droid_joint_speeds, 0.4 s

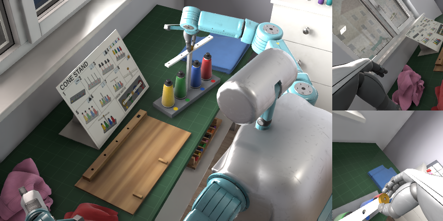R joints 106 50 -86 76 54 -99 89, 620 -443 987, 0 0 -100, 38 -93 0, 24, tips 14 28 124, 24 66 125, 6 67 125. L joints 24 52 28 105 76 -80 -18, 515 459 996, 33 -14 -93, -88 31 -36, 96, tips 15 12 123, 21 -106 124, 4 -106 125. Torso joints 227. Base. Camera -173 812 2034, 43 -59 -69, -81 -59 0

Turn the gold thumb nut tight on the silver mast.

[0.00, -0.01, 0.00, -0.01, 0.00, -0.01, 0.01, 0.68, 0.002, -0.011, 0.001, 0.000, 0.007, 0.000, 0.000, 0.009, 0.001, 0.00, 0.00, 0.00, 0.00, 0.00, 0.00, 0.00, 0.00, 0.000, 0.000, 0.000, 0.000, 0.000, 0.000, 0.000, 0.000, 0.000, 0.000, 0.000, 0.000, 0.000]
